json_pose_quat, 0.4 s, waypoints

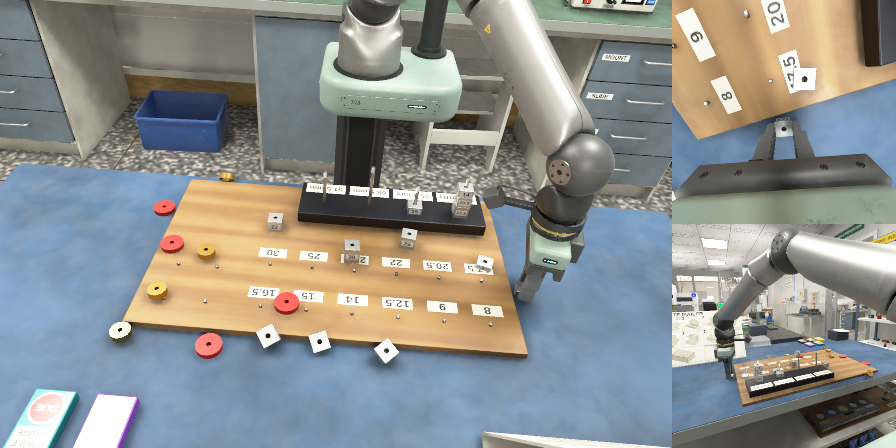R 642 260 17, 0 0 -100, -97 23 0, 23. Base. Camera 1186 -27 579, -76 -2 -65, -6 100 5
{"arm": {"position": [0.642, 0.260, 0.017], "rotation": [0.000, 0.620, -0.785, -0.001], "gripper": 0.023}, "base": [0.000, 0.000, 0.000]}

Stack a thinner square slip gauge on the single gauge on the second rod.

{"arm": {"position": [0.636, 0.253, 0.036], "rotation": [0.000, 0.601, -0.799, -0.001], "gripper": 0.000}}
